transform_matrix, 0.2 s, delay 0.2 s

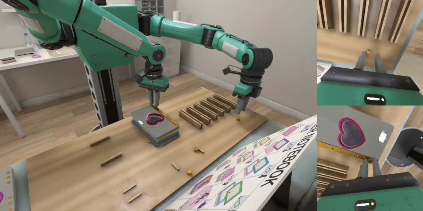R 513 -6 74, 0 0 -100, -87 -48 0, 14. L 747 257 59, 0 0 -100, -1 100 0, 27. Base. Camera 996 -348 449, -67 50 -55, 60 80 0
right matrix: 0.484 -0.875 0.004 0.513 -0.875 -0.484 -0.002 -0.006 0.004 -0.003 -1.000 0.074; gripper: 0.014
left matrix: -1.000 -0.013 -0.001 0.747 -0.013 1.000 -0.003 0.257 0.001 -0.003 -1.000 0.059; gripper: 0.027
base: 0.000 0.000 0.000

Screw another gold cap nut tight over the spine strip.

right matrix: 0.561 -0.828 0.003 0.517 -0.828 -0.561 -0.004 -0.019 0.005 -0.001 -1.000 0.090; gripper: 0.024
left matrix: -1.000 -0.021 -0.003 0.752 -0.021 1.000 -0.003 0.254 0.003 -0.003 -1.000 0.038
